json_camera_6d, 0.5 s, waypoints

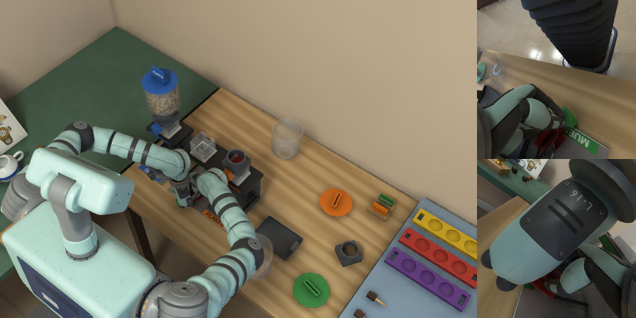R -146 109 1707, -6 59 81, -48 -73 49, 10, tips 13 25 104, 17 48 105, 4 48 104. L -190 135 1681, -17 18 97, -42 -90 9, 0, tips 8 -32 105, 16 -39 102, 5 -37 62. Base. Camera 1478, -1 -60 -80
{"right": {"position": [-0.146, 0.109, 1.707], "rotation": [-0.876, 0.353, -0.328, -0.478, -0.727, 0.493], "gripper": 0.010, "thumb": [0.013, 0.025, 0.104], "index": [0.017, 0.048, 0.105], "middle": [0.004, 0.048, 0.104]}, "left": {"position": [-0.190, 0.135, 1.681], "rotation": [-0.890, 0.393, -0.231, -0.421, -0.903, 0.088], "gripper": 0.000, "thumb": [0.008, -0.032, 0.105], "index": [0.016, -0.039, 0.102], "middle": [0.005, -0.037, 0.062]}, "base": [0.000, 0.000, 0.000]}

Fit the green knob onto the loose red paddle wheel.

{"right": {"position": [-0.146, 0.114, 1.713], "rotation": [-0.877, 0.352, -0.328, -0.477, -0.724, 0.498], "gripper": 0.000, "thumb": [0.014, 0.044, 0.098], "index": [0.017, 0.035, 0.099], "middle": [0.004, 0.045, 0.104]}, "left": {"position": [-0.190, 0.132, 1.681], "rotation": [-0.893, 0.387, -0.231, -0.415, -0.905, 0.089], "gripper": 0.000, "thumb": [0.012, -0.028, 0.105], "index": [0.014, -0.053, 0.105], "middle": [0.005, -0.037, 0.063]}, "base": [-0.001, 0.001, 0.000]}
